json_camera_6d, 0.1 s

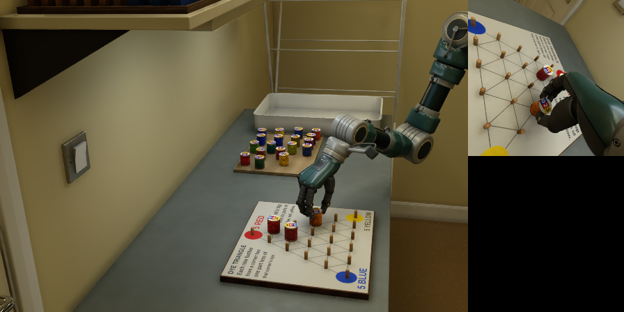R 209 139 1410, -1 94 35, -85 18 -50, 25, tips 16 27 124, 24 67 125, 6 67 125, -10 43 56, -22 42 51. Base. Camera 708, -4 -93 -37
{"arm": {"position": [0.209, 0.139, 1.410], "rotation": [0.525, 0.301, -0.796, -0.851, 0.176, -0.495], "gripper": 0.025, "thumb": [0.016, 0.027, 0.124], "index": [0.024, 0.067, 0.125], "middle": [0.006, 0.067, 0.125], "ring": [-0.010, 0.043, 0.056], "little": [-0.022, 0.042, 0.051]}, "base": [0.000, 0.000, 0.000]}

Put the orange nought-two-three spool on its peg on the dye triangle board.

{"arm": {"position": [0.209, 0.142, 1.412], "rotation": [0.525, 0.302, -0.796, -0.851, 0.175, -0.495], "gripper": 0.010, "thumb": [0.016, 0.040, 0.120], "index": [0.023, 0.061, 0.124], "middle": [0.006, 0.061, 0.123], "ring": [-0.010, 0.044, 0.055], "little": [-0.021, 0.041, 0.051]}, "base": [0.000, 0.000, 0.000]}
